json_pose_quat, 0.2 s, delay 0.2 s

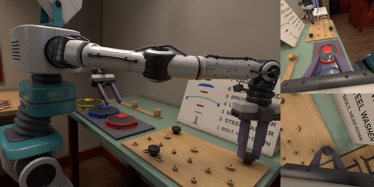R 410 -718 32, -1 0 -100, 78 -62 -1, 38. L 300 -138 94, -5 -76 -64, -100 6 0, 60. Base. Camera -190 -850 308, 67 71 -19, 73 -68 4
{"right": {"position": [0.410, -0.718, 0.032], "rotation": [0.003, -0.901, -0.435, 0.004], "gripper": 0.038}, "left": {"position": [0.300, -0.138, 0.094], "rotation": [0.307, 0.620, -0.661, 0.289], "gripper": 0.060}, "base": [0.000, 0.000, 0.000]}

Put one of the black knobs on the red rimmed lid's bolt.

{"right": {"position": [0.408, -0.704, 0.094], "rotation": [0.002, -0.891, -0.454, 0.003], "gripper": 0.028}}
